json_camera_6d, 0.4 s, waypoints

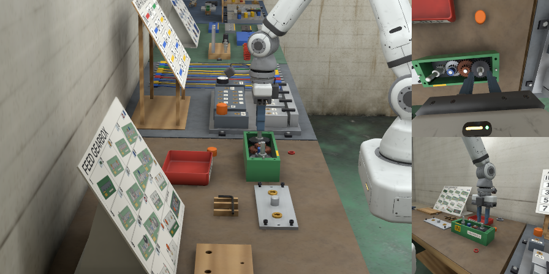R 149 -35 1876, -1 95 33, 1 -33 95, 29. Base. Camera 672, 1 -95 -33
{"arm": {"position": [0.149, -0.035, 1.876], "rotation": [-1.000, -0.016, 0.010, 0.014, -0.326, 0.945], "gripper": 0.029}, "base": [0.000, 0.000, 0.000]}

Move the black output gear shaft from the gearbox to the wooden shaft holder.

{"arm": {"position": [0.148, -0.012, 1.884], "rotation": [-1.000, -0.016, 0.010, 0.014, -0.326, 0.945], "gripper": 0.030}, "base": [0.000, 0.000, 0.000]}
